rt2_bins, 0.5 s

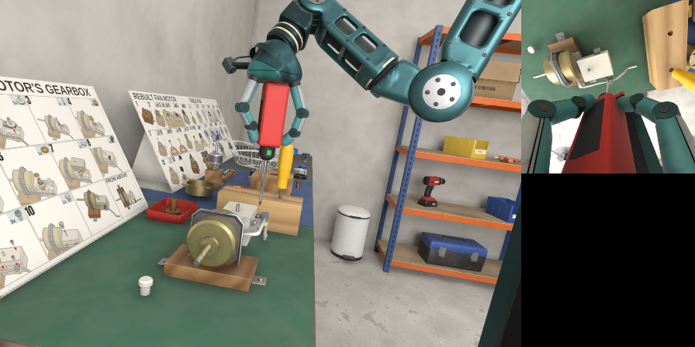R 434 -46 1023, -3 4 -100, -77 -64 0, 37, tips 0 -28 151, 18 10 150, -28 16 152. Camera 408 562 1077, 5 -98 -20, -99 -7 13

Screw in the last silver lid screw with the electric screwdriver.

0 130 161 125 128 128 114 216 128 128 128 128 128 128 128 128 128
